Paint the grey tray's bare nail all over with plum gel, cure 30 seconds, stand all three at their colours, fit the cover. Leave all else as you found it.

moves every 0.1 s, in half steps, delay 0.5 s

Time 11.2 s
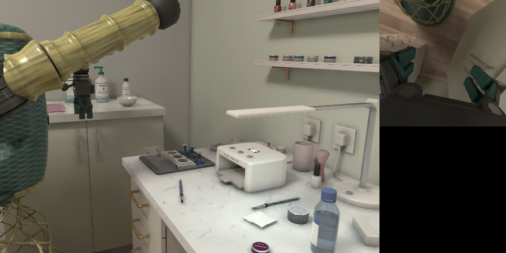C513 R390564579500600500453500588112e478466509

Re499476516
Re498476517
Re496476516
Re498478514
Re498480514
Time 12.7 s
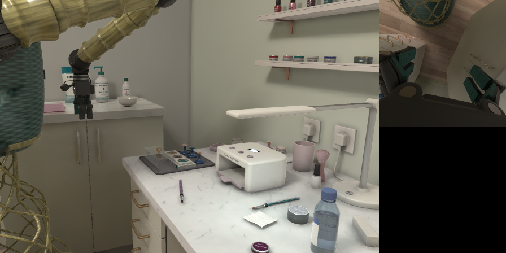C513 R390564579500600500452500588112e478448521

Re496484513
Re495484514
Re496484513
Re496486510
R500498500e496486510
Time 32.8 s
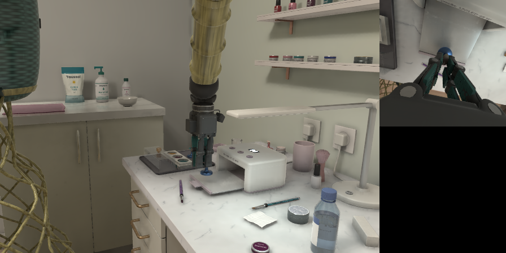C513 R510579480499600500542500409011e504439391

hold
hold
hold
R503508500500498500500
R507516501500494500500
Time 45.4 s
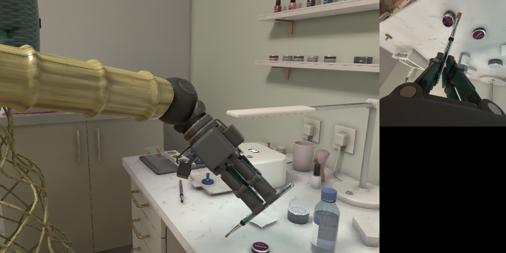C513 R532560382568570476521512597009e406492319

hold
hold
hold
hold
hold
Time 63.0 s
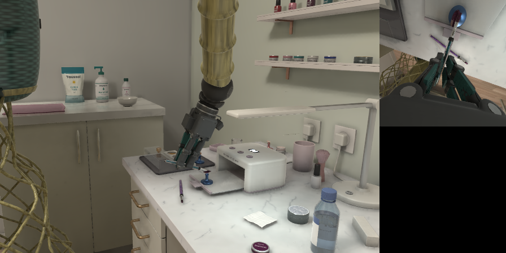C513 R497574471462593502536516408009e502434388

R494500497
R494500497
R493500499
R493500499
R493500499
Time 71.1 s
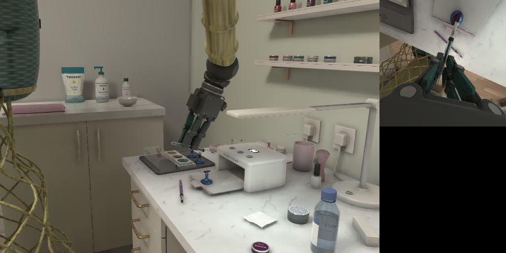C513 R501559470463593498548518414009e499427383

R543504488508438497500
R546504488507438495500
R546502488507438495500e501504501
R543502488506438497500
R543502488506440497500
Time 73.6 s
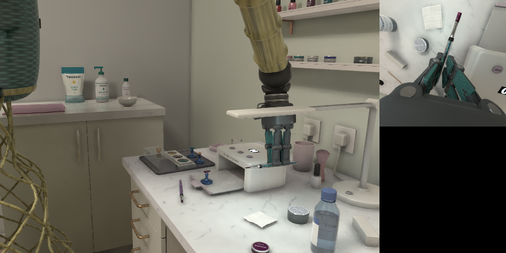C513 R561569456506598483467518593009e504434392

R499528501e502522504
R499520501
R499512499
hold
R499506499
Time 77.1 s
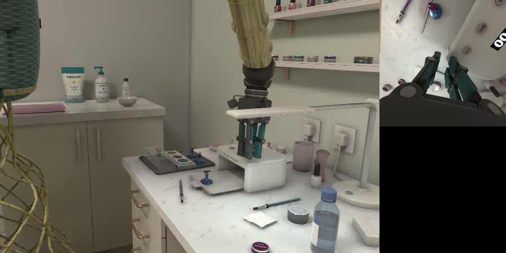C513 R542565467493600495586509550021e502431389

R463500523498568496505
R464500524500568497500
R464500524500568497504
R466502523498570496500e505496515
R464506524498568496504e506500517
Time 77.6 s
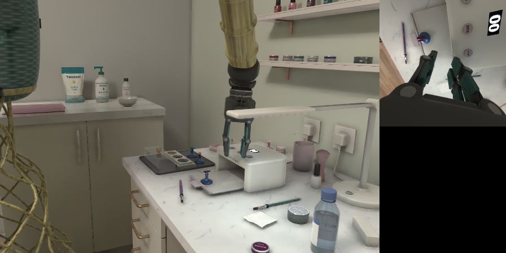C513 R532566473494600499599506489035e502430390

R466518523498564496500e510506522
R468530517500560497500
R479540511500542497500
R490540505500522500500
R496524502500508500500
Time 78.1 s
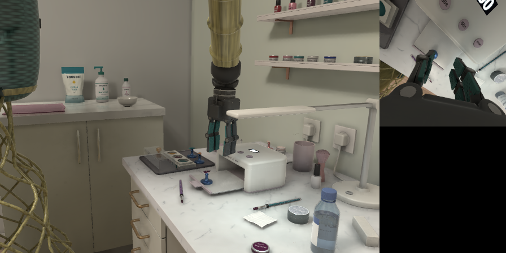C513 R523566479498600500573502432047e503427393

R499508499
hold
hold
hold
hold
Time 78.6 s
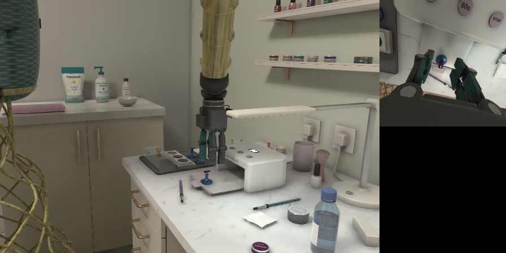C513 R517575483500600500542500409049e506431399

hold
R499518501
R500538503
R500550503
R499552501
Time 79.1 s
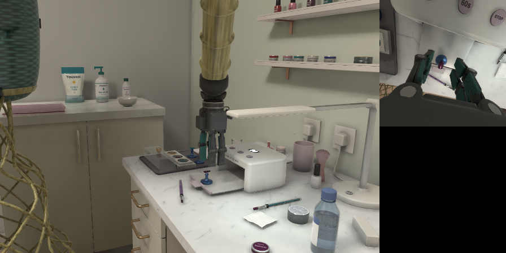C513 R517576482500600500542500409049e506431400

R500546500
R497536500
R499520501
hold
hold
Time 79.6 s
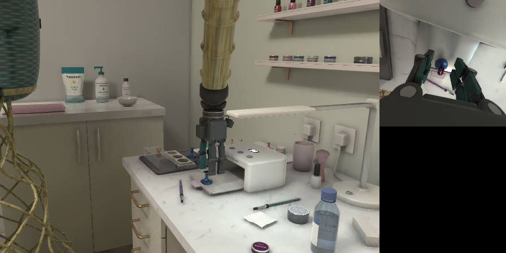C513 R517584483500600500542500409049e508435403

R499498501500500500485
hold
hold
hold
hold
hold
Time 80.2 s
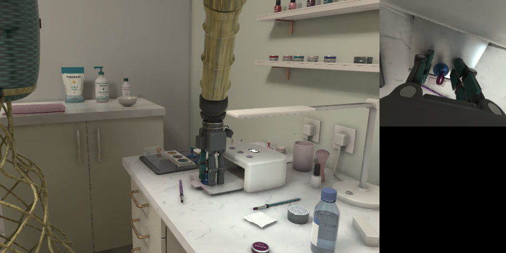C513 R517590483500600500542500409049e509440406

hold
hold
hold
R500498500500500500496
hold
hold
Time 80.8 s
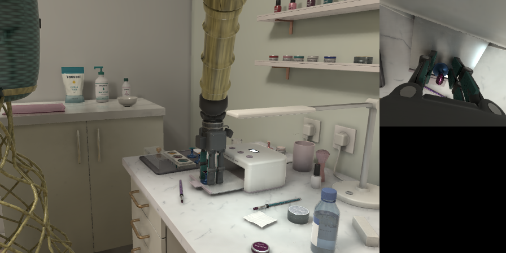C513 R517590483500600500542500409037e509440406

hold
R504494504
R512490505
R523492510
R528496514
R523504513
R513508506
R506506503
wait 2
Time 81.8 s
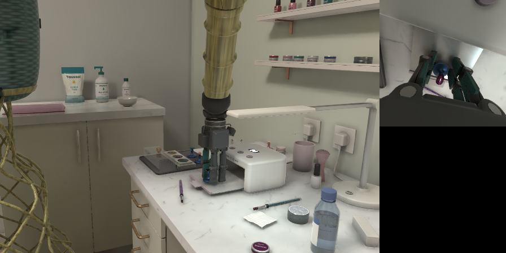C513 R519589483500600500542500409037e509440407

R499500499500500500521
hold
hold
R499498501
hold
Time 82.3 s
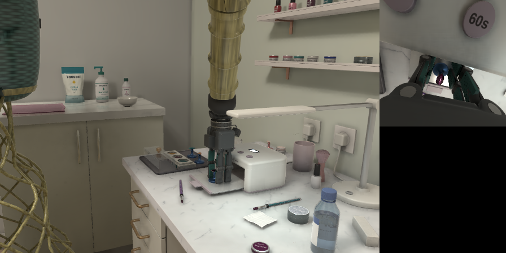C513 R524590486500600500542500409037e510441409

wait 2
R496486499
R488472495
R470476486
R449488475
R432498468e490498466
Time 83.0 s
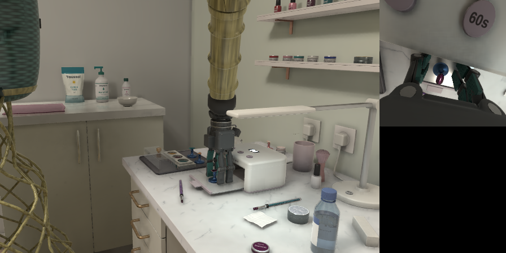C513 R524590486500600500542500409058e510441409

R426498465e488500462
R426498465e488502465
R435500473e490506469
R458516484
R483532492
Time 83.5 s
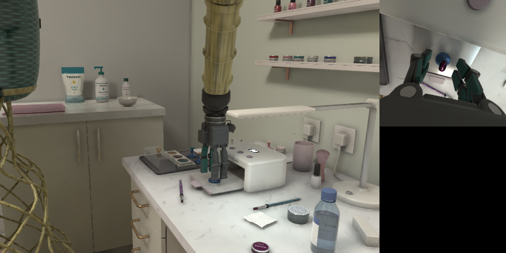C513 R517586482500600500542500409058e508437405

R510528507
R528514514
R538504521
R543502521
R545502522
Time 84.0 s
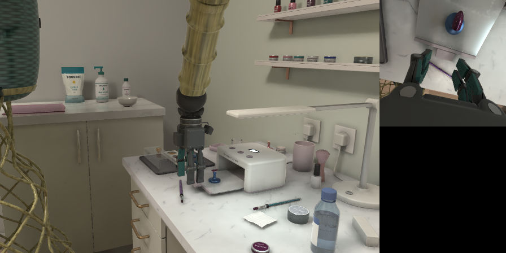C513 R501587475500600500542500409058e506439396

R545502522
R545502522
R543502521
R541502521
R539500519
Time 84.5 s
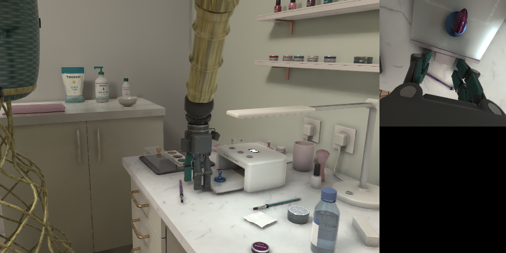C513 R508591478500600500542500409058e508441402

R533500517
R525500512
hold
hold
hold
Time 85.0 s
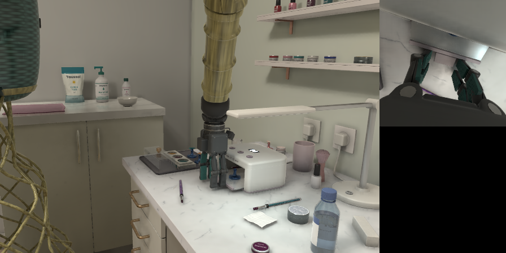C513 R519592484499600500542500409058e510441408

R494482497
R487460496500500500483
R486434501
R487414505499500499462
R492402512
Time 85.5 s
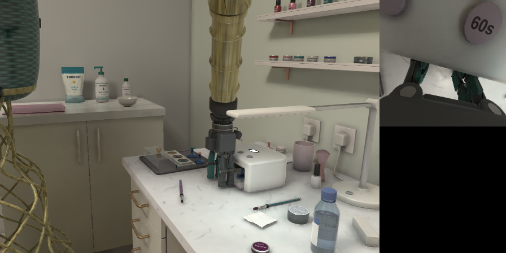C513 R525592486499600500542500409058e510442411

R495404517500500500482
R507426528
R520452540499500501492
R535480556e512502543
R546498569
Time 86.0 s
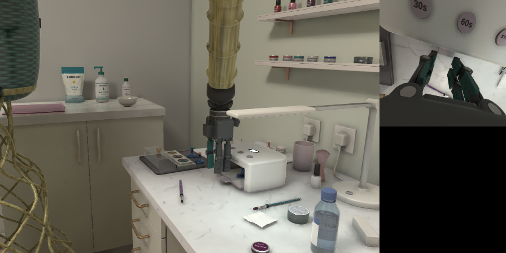C513 R523580486500600500542500409026e508434406

R535518554
R523526534
R511528515
R502526504
R497522500
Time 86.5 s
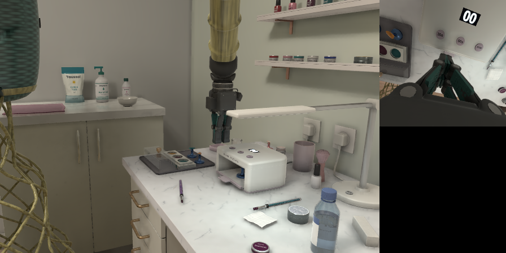C513 R526563495500600500542500409000e507425407

R499514499
R500506500
hold
hold
R500490500
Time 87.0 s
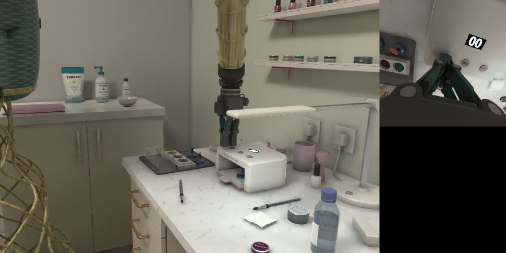C513 R532569503500600499542500409000e510430417

R500476500
R499468489
R496468475
R495470458
R496474448
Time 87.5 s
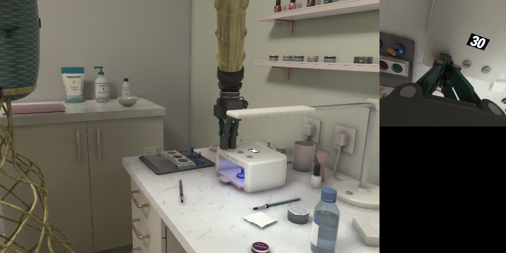C513 R532571503500600500542500409000e511431418

R498482452
R497486465
R496492483
hold
hold
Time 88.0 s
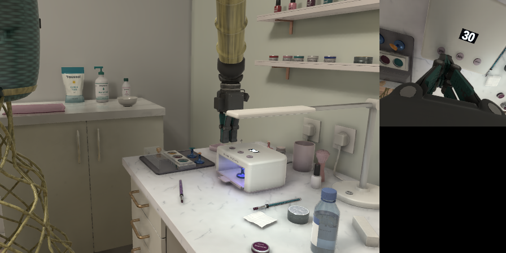C513 R532563498500600500542500409000e508427411

hold
hold
hold
hold
hold
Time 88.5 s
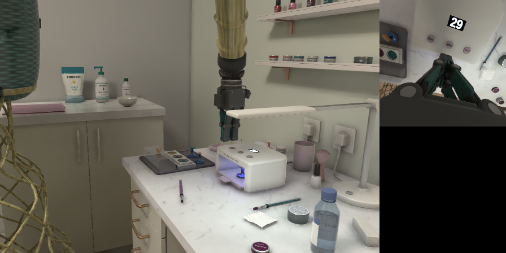C513 R531560490500600500542500409000e506425402

hold
hold
hold
hold
hold
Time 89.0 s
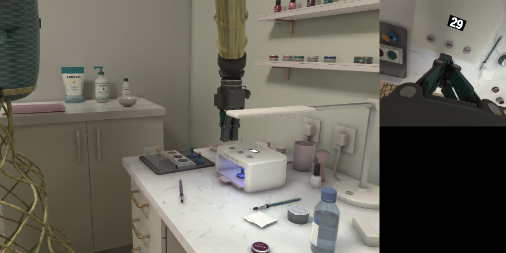C513 R531560490500600500542500409000e506425402

hold
hold
hold
hold
hold
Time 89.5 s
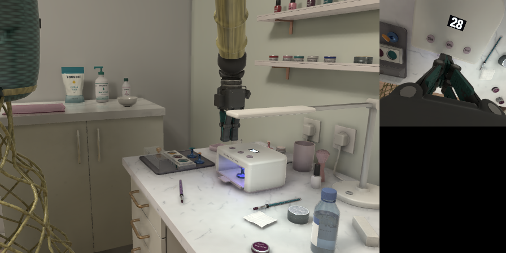C513 R531560490500600500542500409000e506425402

hold
hold
hold
hold
hold
